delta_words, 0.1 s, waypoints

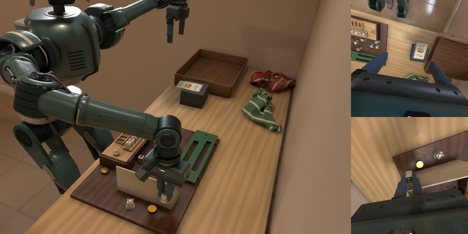R 8 609 539, 1 100 0, -89 1 46, 15. L 24 380 1169, 0 100 0, 38 0 92, 110. Base. Camera 715, 3 55 83, 100 -6 0

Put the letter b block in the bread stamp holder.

R left 8 up 50 away 15 ccw 14 close 15 L near 1 B500499500
